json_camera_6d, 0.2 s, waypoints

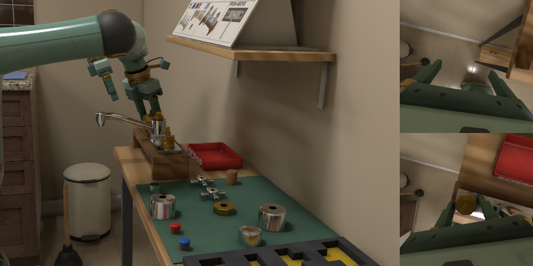R -140 -43 1286, 20 86 47, 71 20 -67, 56. L -290 -131 1492, 29 90 34, 29 25 -92, 110. Base. Camera 385, 4 -97 -25
{"right": {"position": [-0.140, -0.043, 1.286], "rotation": [0.671, -0.472, 0.572, 0.713, 0.198, -0.673], "gripper": 0.056}, "left": {"position": [-0.290, -0.131, 1.492], "rotation": [0.912, -0.364, 0.192, 0.294, 0.252, -0.922], "gripper": 0.110}, "base": [0.000, 0.000, 0.000]}

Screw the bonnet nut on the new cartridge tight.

{"right": {"position": [-0.139, -0.043, 1.286], "rotation": [0.330, -0.540, 0.774, 0.941, 0.119, -0.318], "gripper": 0.056}, "left": {"position": [-0.290, -0.131, 1.492], "rotation": [0.912, -0.363, 0.192, 0.295, 0.253, -0.921], "gripper": 0.110}, "base": [0.000, 0.000, 0.000]}
